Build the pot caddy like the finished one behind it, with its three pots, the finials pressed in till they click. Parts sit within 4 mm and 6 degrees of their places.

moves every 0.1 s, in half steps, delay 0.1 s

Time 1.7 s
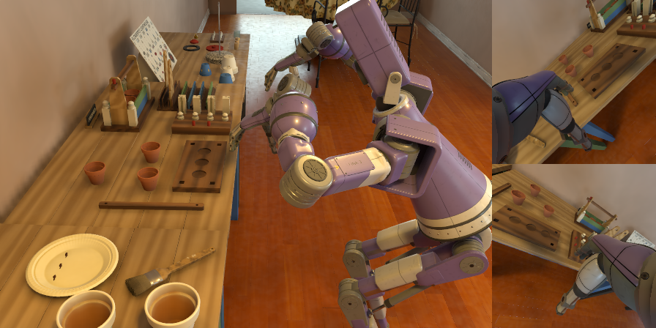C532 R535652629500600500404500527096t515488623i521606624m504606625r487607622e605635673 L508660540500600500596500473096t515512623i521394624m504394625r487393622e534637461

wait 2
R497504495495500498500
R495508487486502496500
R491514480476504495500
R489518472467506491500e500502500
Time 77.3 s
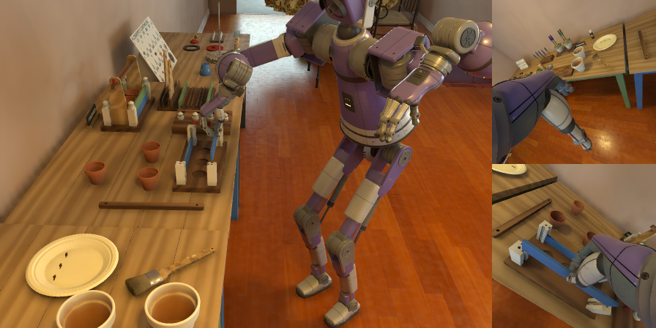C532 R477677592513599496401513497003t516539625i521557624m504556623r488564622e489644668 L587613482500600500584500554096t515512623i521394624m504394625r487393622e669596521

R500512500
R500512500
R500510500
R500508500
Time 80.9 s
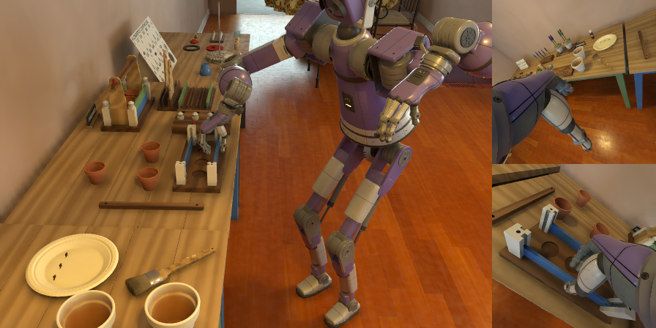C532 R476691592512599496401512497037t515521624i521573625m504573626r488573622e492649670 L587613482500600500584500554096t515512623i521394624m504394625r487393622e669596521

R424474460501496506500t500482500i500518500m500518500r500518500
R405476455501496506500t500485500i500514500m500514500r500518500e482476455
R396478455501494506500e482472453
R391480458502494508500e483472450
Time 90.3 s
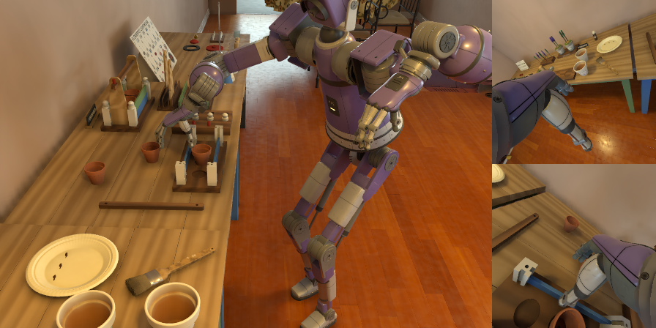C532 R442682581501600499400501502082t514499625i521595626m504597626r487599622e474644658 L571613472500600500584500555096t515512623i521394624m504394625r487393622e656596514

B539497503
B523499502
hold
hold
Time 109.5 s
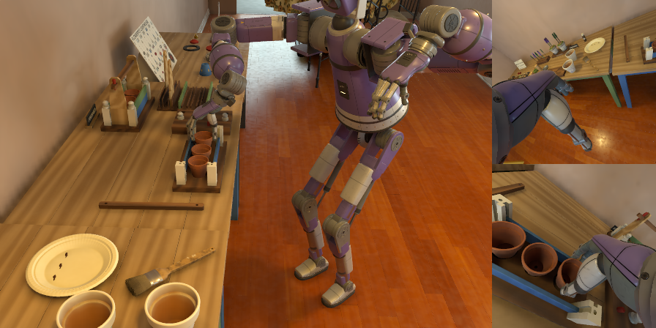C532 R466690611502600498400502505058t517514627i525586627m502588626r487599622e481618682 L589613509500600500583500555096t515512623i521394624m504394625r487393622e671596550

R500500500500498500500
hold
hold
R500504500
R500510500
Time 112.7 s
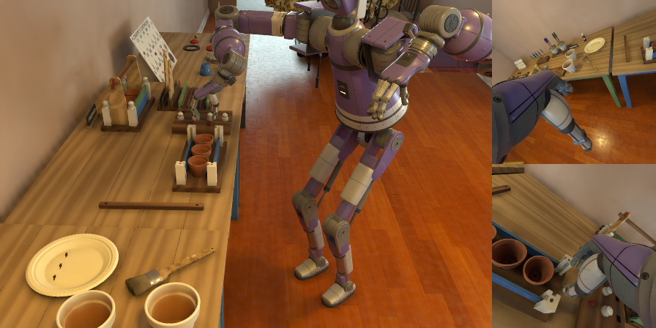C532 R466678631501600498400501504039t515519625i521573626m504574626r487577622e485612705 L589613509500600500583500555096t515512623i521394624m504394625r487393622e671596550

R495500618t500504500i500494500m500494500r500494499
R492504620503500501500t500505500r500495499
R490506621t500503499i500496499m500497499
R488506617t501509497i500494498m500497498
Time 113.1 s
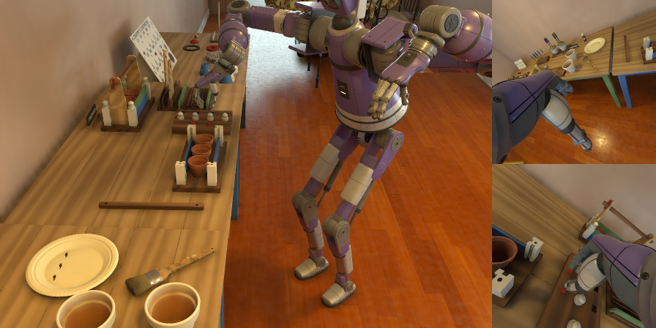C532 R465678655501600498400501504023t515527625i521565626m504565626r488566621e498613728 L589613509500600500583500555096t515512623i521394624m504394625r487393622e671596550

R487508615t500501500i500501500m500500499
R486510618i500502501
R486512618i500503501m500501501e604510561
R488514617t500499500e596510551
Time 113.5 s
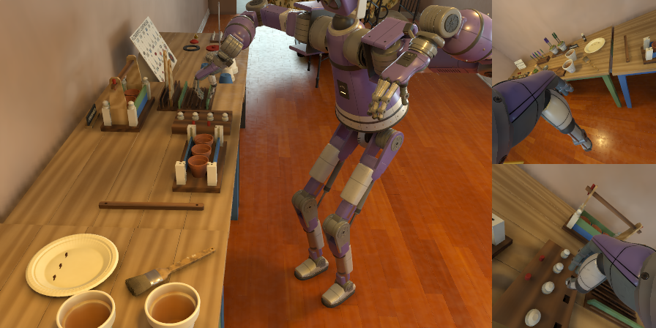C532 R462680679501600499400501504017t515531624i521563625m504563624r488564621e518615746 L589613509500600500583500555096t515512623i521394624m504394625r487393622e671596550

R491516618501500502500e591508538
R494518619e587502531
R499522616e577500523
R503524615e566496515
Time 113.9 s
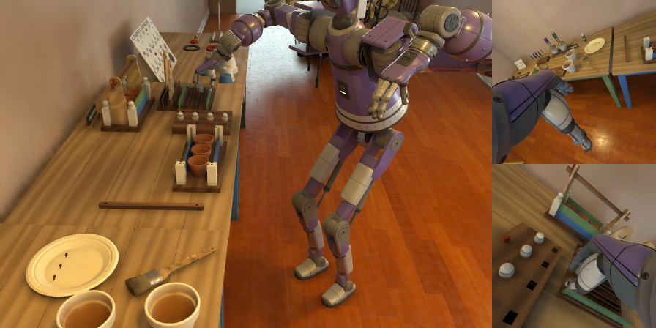C532 R460683703500600499400500503019t515530624i521564626m504564625r488564621e537616755 L589613509500600500583500555096t515512623i521394624m504394625r487393622e671596550

R508526611e557490511
R509528601e546488508
R511532593503500501500e535490505
R509530564e520498503
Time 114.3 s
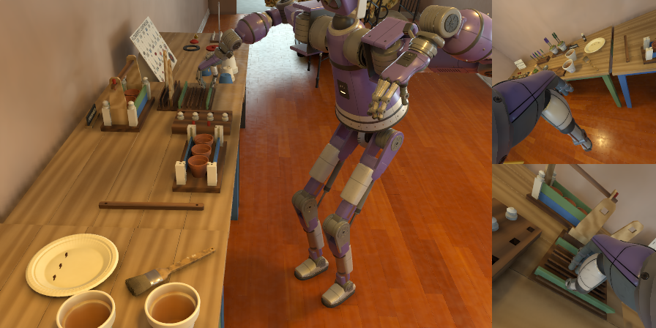C532 R462688725500600499400500504019t515530624i521564626m504564625r488564621e549615758 L589613509500600500583500555096t515512623i521394624m504394625r487393622e671596550

R506528535
R502516515
hold
hold
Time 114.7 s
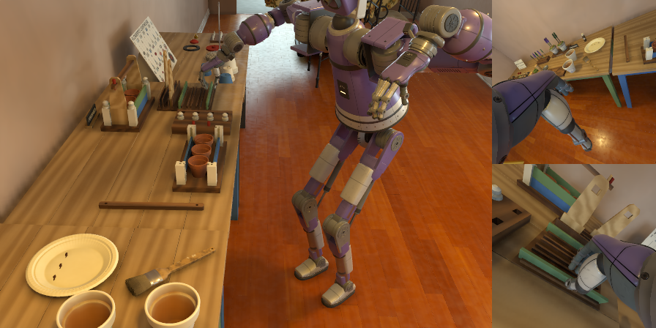C532 R463693735500600500400500503019t515530624i521564626m504564625r488564621e552614758 L589613509500600500583500555096t515512623i521394624m504394625r487393622e671596550

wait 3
R499500498
hold
R499500498
hold
hold
R499514503
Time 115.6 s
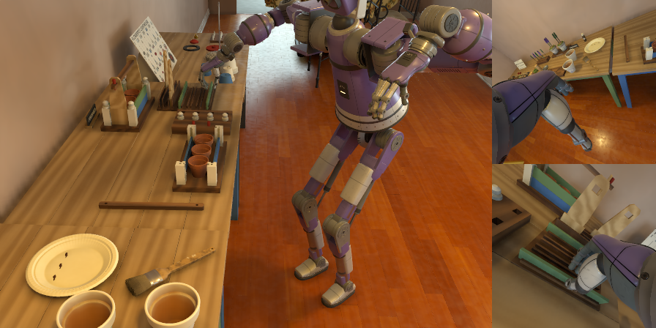C532 R463693735500600500400500503019t515530624i521564626m504564625r488564621e551614758 L589613509500600500583500555096t515512623i521394624m504394625r487393622e671596550

R500528504
R499534503497498499500
R501528502
R500516500500500500500
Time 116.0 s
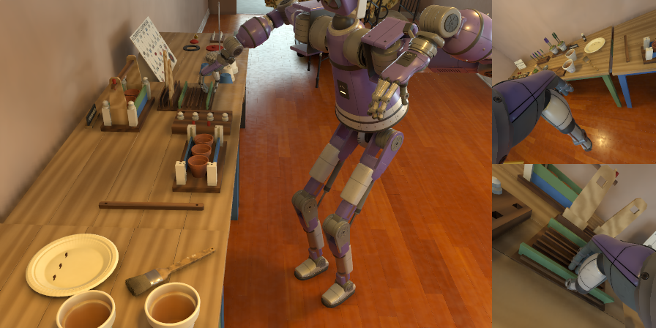C532 R463699735500600499400500503019t515530624i521564626m504564625r488564621e550615758 L589613509500600500583500555096t515512623i521394624m504394625r487393622e671596550

R500506500
hold
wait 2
Rt501506500i500496500m500496500
Rt501511499i500491497m500491496
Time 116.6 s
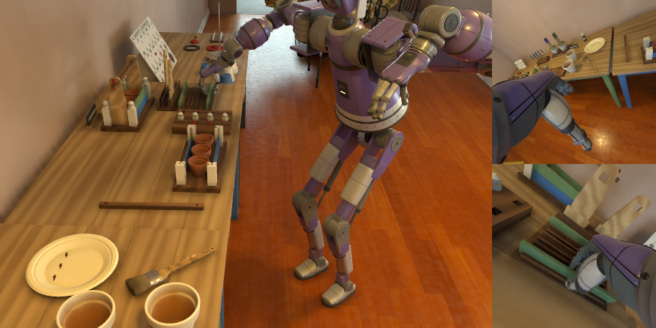C532 R463700735500600500400500503019t515530624i521564626m504564625r488564621e549616757 L589613509500600500583500555096t515512623i521394624m504394625r487393622e671596550

Rt501511499i500491497
Rt502512498i500491497m500492496
Rt502514497i500492497m501492496
Rt502516495i499491497m501492496
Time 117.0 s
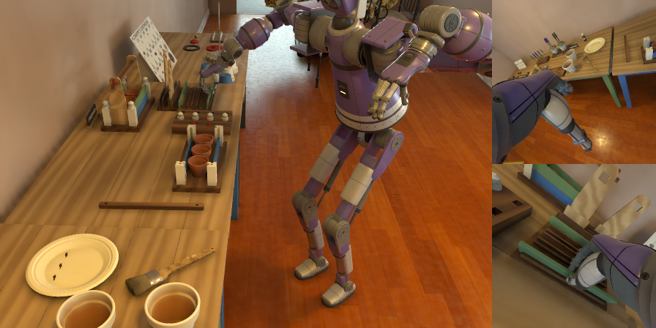C532 R463700735500600500400500503004t516537624i522557624m504557622r488564621e549616757 L589613509500600500583500555096t515512623i521394624m504394625r487393622e671596550

Rt501518493
Rt501519493m500492495
hold
hold
R500488500
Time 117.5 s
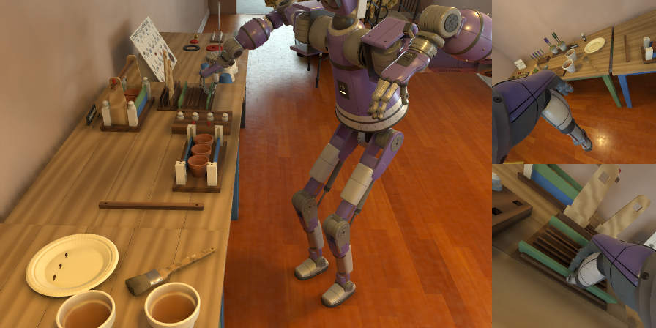C532 R463700735500600500400500503003t516539625i521556624m504556622r488564621e549616757 L589613509500600500583500555096t515512623i521394624m504394625r487393622e671596550

R500474500
R500462500e513488502
R500456500e517490502
R500462500
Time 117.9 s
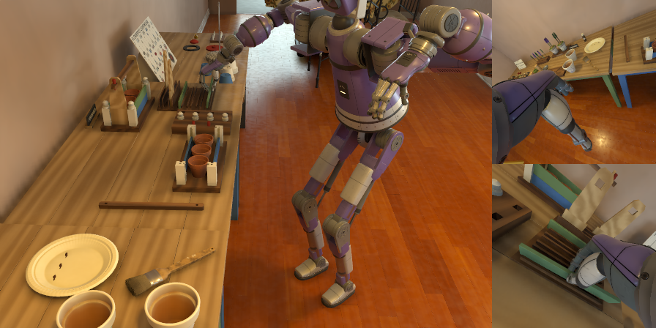C532 R463696735500600500400500503003t516539625i521556624m504556622r488564621e550614758 L589613509500600500583500555096t515512623i521394624m504394625r487393622e671596550

R500474500
R500486500
R500494500
hold
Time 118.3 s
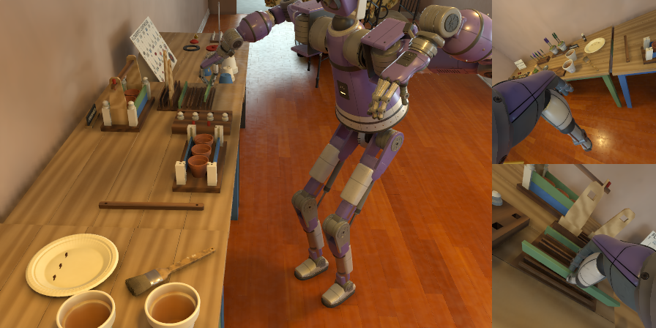C532 R463690735500600500400500503002t516539625i521557624m504556622r488564621e553613758 L589613509500600500583500555096t515512623i521394624m504394625r487393622e671596550

R500500500
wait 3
R501502502
hold
hold
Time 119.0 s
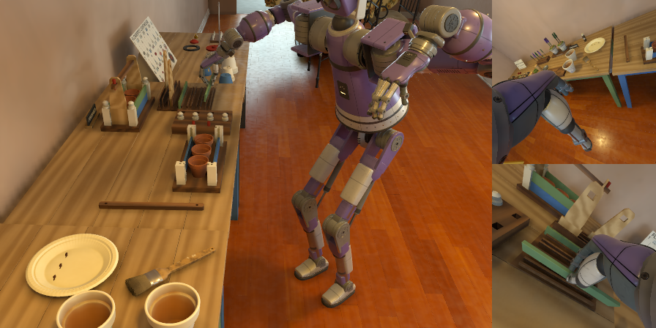C532 R463690735500600500400500503002t516539625i521557624m504556622r488564621e553613758 L589613509500600500583500555096t515512623i521394624m504394625r487393622e671596550

hold
R500490484
R499480462499500498500
R498474432
R499474409498498497500
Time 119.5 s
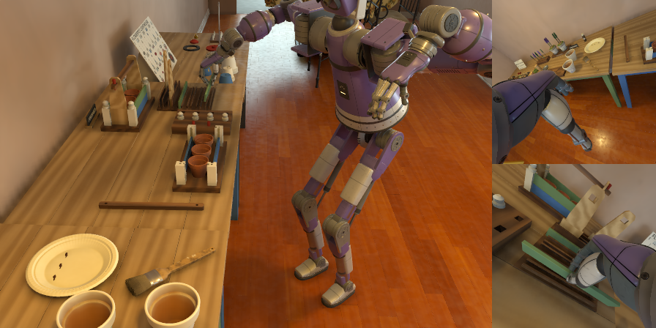C532 R463688732500600499400500503002t516539625i521557624m504556622r488564621e552612758 L589613509500600500583500555096t515512623i521394624m504394625r487393622e671596550

R499478393498498497500e455512493
R499480388498498497500e444512490
R501482384498498497500e434514485
R503484383498498497500
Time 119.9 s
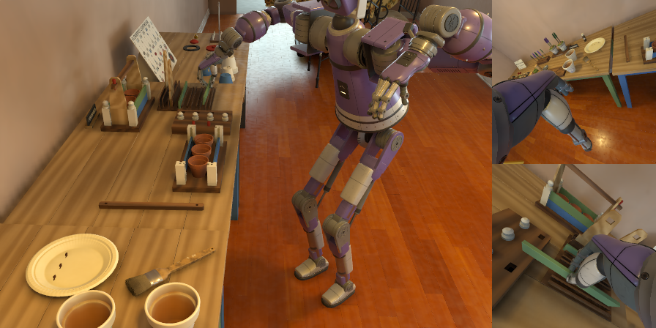C532 R463683712502600498400502502002t516539625i521557624m504556622r488564621e544614757 L589613509500600500583500555096t515512623i521394624m504394625r487393622e671596550

R501484384498498497500
R501482384498498497500
R503484383497498495500
R504484385
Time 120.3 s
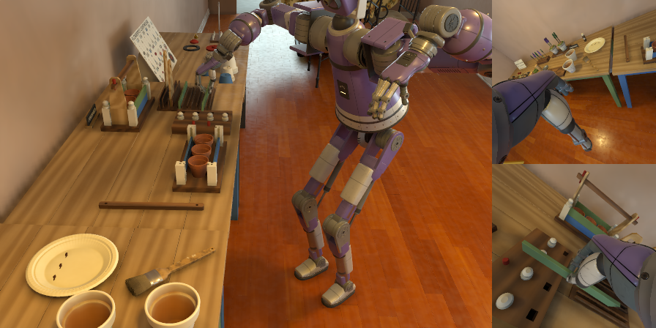C532 R463680688505600497400505501002t516539625i521557624m504556622r488564621e527615751 L589613509500600500583500555096t515512623i521394624m504394625r487393622e671596550

R507484383498498497500
R510484384498498497500
R513486385499498494500
R513486385e414488406
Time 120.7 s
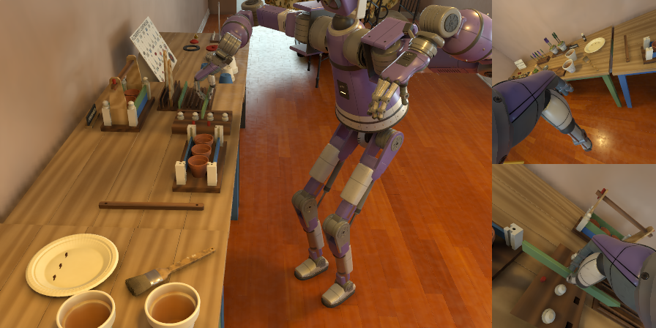C532 R465677664508600496400508500002t516539625i521557624m504556622r488564621e508614738 L589613509500600500583500555096t515512623i521394624m504394625r487393622e671596550

R515488385498500497500e423482401
R516490387498498497500e433484393
R519494388498498497500e444492396
R520494385498498497500e451494385
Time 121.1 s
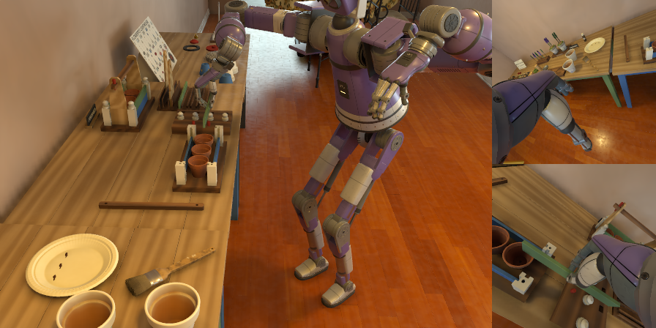C532 R468674641511599495401511499002t516539625i521557624m504556622r488564621e491611718 L589613509500600500583500555096t515512623i521394624m504394625r487393622e671596550

R520494385498498497500e461494387
R520498385498498497500e470496382
R520500385496498498500e480500387
R520502385496500498500e488504390
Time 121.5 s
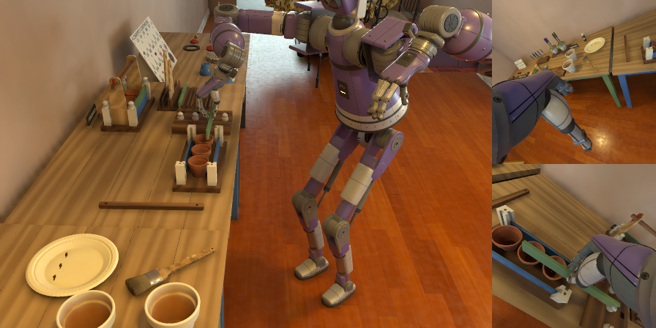C532 R472673617513599495401513498002t516539625i521557624m504556622r488564621e483610695 L589613509500600500583500555096t515512623i521394624m504394625r487393622e671596550

R518504398e496506396
R516512415499500498500e502508414
R511516443
R505518468
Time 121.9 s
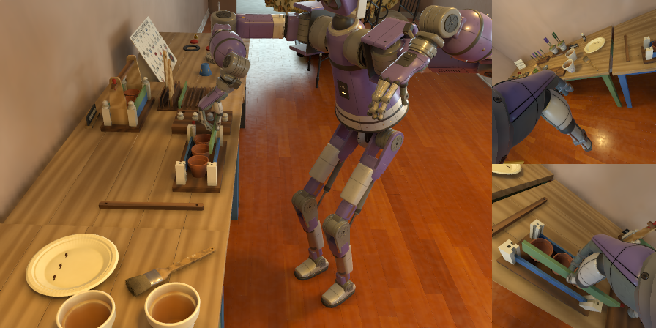C532 R476675596515599494401515497002t516539625i521557624m504556622r488564621e482611674 L589613509500600500583500555096t515512623i521394624m504394625r487393622e671596550

R500514488
hold
R500500500
hold
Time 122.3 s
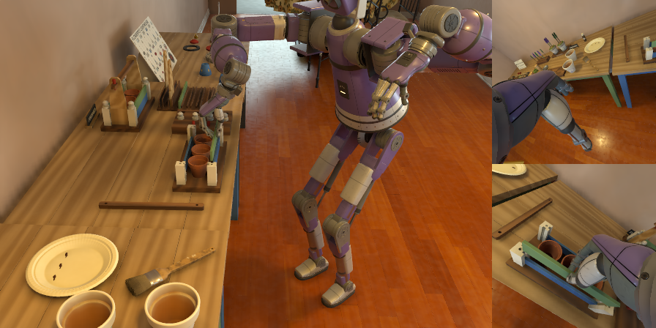C532 R476677592515599493401515497002t516539625i521557624m504556622r488564621e482613669 L589613509500600500583500555096t515512623i521394624m504394625r487393622e671596550

hold
R501504502
R501508502
R501510502500498500500
R499510503
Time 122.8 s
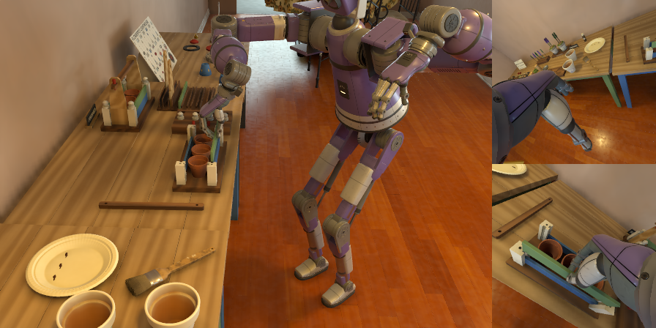C532 R477678592515599493401515497002t516539625i521557624m504556622r488564621e482613670 L589613509500600500583500555096t515512623i521394624m504394625r487393622e671596550

R499512503
R500512500
hold
hold
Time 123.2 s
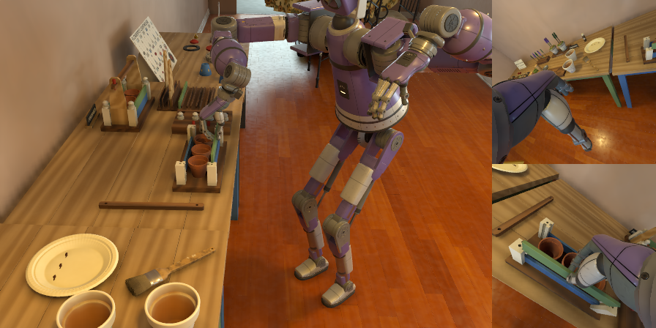C532 R477680592515599493401515496002t516539625i521557624m504556622r488564621e482614670 L589613509500600500583500555096t515512623i521394624m504394625r487393622e671596550

hold
R500518500
R500534500
R501542502
R500534500
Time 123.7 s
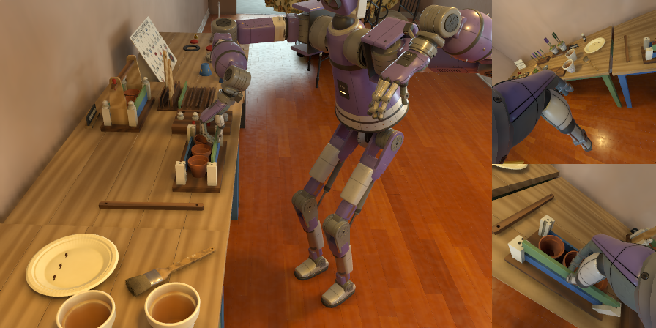C532 R477684592515599493401515496002t516539625i521557624m504556622r488564621e482617669 L589613509500600500583500555096t515512623i521394624m504394625r487393622e671596550

R500520500
hold
hold
hold
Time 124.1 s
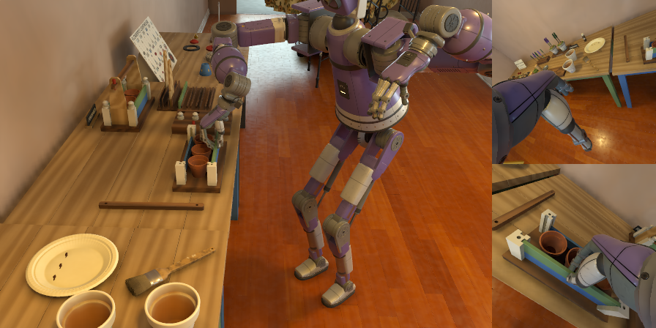C532 R477688592515599493401515496002t516539625i521557624m504556621r488564621e482619669 L589613509500600500583500555096t515512623i521394624m504394625r487393622e671596550

Rt498493499i499504500m500504499
Rt500496499i498504500
Rt501497498i498504500m501504500
Rt500492499i499504500m501504499
Rt498492501i501504500m500507503
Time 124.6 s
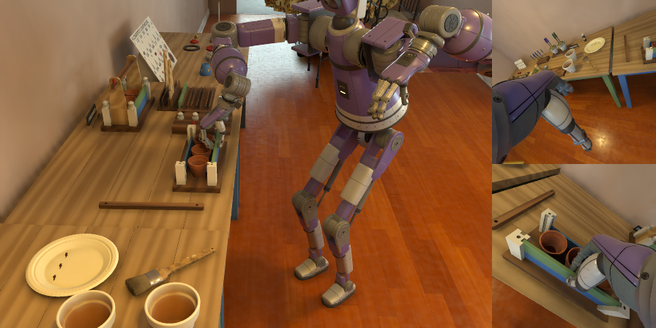C532 R477689592515599493401515496010t516535623i519561624m504560621r488564621e482619669 L589613509500600500583500555096t515512623i521394624m504394625r487393622e671596550

R500500500t497493501i502506500m500504502
Rt497498501i502505501m500501502
Rm500499501
hold
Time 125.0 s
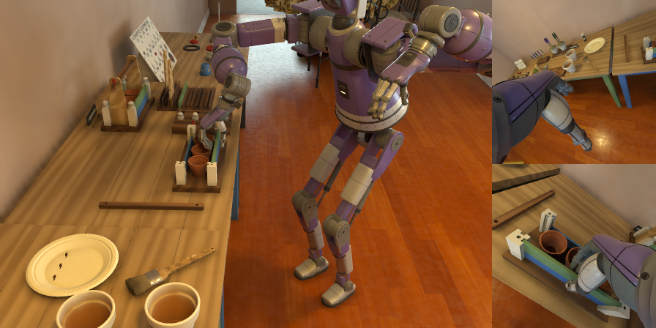C532 R477689592515599493401515496022t513528624i521567625m504564623r488564621e482619669 L589613509500600500583500555096t515512623i521394624m504394625r487393622e671596550

Ri500500501m500501502
hold
Ri500499501
R500498500t502503500i500498500m500499501r500499500
R500480500m500500501e499484498
R499462503t503510498i500495499m500498500e498474504
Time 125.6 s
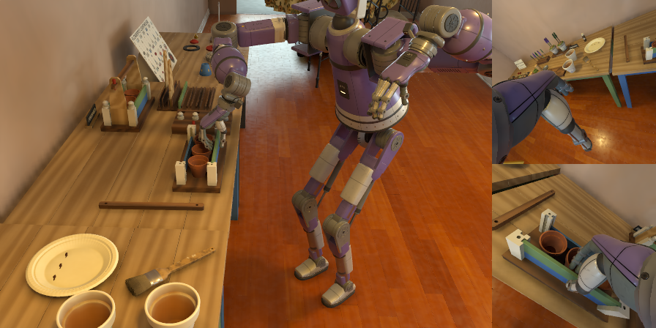C532 R477688592515599493401515496021t513528624i521566626m504564625r488564621e482619669 L589613509500600500583500555096t515512623i521394624m504394625r487393622e671596550

R496456514501500502500t502516495i500491497m500496498
R490464531502500503500t500499501i500499500m500499500
R478470558501502506500
R472478585500502509500
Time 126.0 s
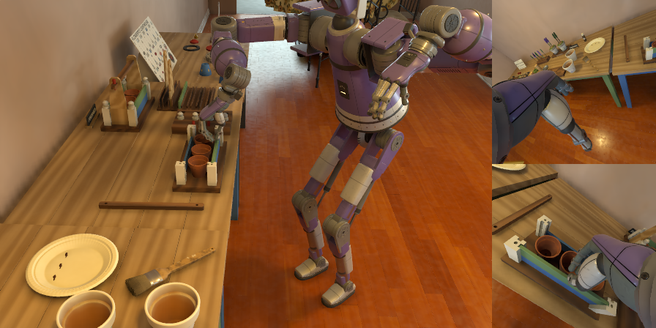C532 R476681595514599494401514496005t516540621i521559624m504561624r488563621e482614672 L589613509500600500583500555096t515512623i521394624m504394625r487393622e671596550

R468484606500502509500t500496501e503484599
R466488611501502511500
R466492614503502510500
R467496615503502510500
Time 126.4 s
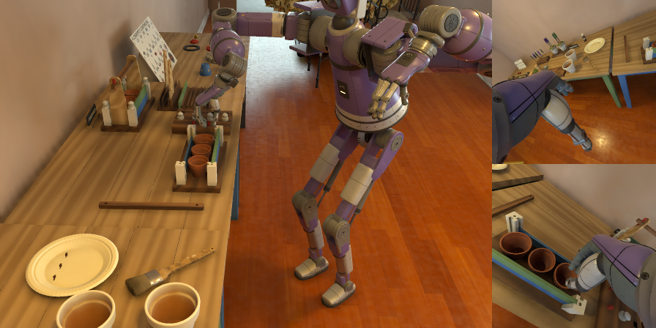C532 R469677614507600494400507498017t515531625i521563625m504563625r488563621e482611692 L589613509500600500583500555096t515512623i521394624m504394625r487393622e671596550

R468498615501500511500e538500612
R469500616501502511500e547502611
R473504614501502511500e555502605
R476508615503502510500
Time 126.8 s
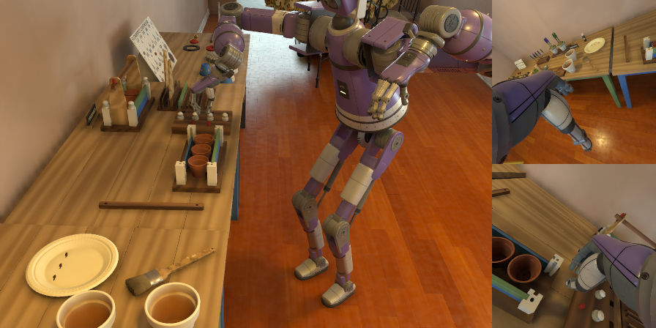C532 R462676638500600495400499499017t515531625i521563625m504563625r488563621e490612715 L589613509500600500583500555096t515512623i521394624m504394625r487393622e671596550

R477510614503502510500
R477512617501502511500
R477514617501502511500
R477516617501502511500
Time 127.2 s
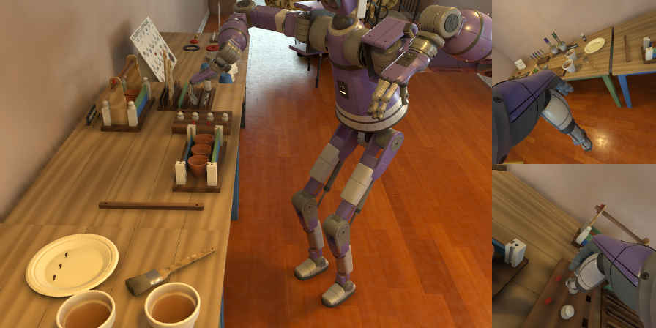C532 R457678662492600496400492500017t515531625i521563625m504563625r488563621e504614735 L589613509500600500583500555096t515512623i521394624m504394625r487393622e671596550

R476518615502502512500
R473520614502502512500e583504549
R469520612503502510500e571504540
R466520614501502511500e562504532
